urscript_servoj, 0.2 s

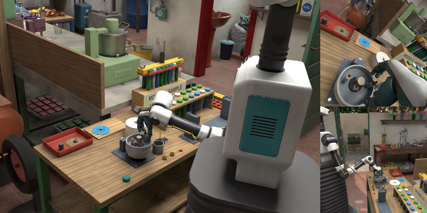R joints 1 20 108 -8 -83 49, 425 -395 127, 1 -1 -100, 70 -71 1, 57, tips 14 11 124, 24 83 126, 6 83 125, -10 41 61, -21 39 55. Torso joints 447. Base. Camera 47 845 881, 22 -87 -43, -96 -28 6
servoj([0.0162, 0.3439, 1.8806, -0.1479, -1.4469, 0.8504])
rq_move(104)
set_thumb([0.014, 0.011, 0.124])
set_index([0.024, 0.083, 0.126])
set_middle([0.006, 0.083, 0.125])
set_ring([-0.010, 0.041, 0.061])
set_little([-0.021, 0.039, 0.055])
set_torso([0.447])
set_base([0.000, 0.000, 0.0000])

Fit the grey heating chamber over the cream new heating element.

servoj([-0.0786, 0.4330, 1.8328, -0.1333, -1.3894, 1.0446])
rq_move(99)
set_thumb([0.015, 0.009, 0.124])
set_index([0.024, 0.084, 0.125])
set_middle([0.006, 0.084, 0.125])
set_ring([-0.010, 0.040, 0.065])
set_little([-0.021, 0.040, 0.059])
set_base([0.000, 0.000, -0.0002])
